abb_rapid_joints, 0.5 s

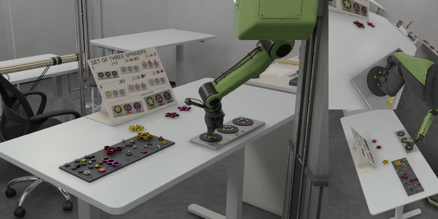R joints -34 37 87 -70 126, 133 -506 26, 0 -1 -100, -32 -95 0, 0, tips 17 36 107, 19 54 109, 6 44 68, -10 41 60. Torso joints 908. Camera 282 1114 668, 2 -95 -32, -100 -2 0
MoveAbsJ [-34.5,36.9,86.7,-69.8,125.5], vmax, fine, tool0;
g_MoveTo 0.0;
Set_thumb [17.1,36.0,106.8];
Set_index [18.7,53.5,108.8];
Set_middle [6.4,43.5,67.8];
Set_ring [-10.0,41.3,60.1];
Set_torso [907.7];

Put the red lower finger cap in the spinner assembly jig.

MoveAbsJ [-34.4,36.8,86.5,-69.6,125.4], vmax, fine, tool0;
g_MoveTo 4.9;
Set_thumb [17.1,31.6,106.7];
Set_index [17.8,61.2,108.7];
Set_middle [6.3,42.6,71.7];
Set_ring [-10.0,40.2,64.4];
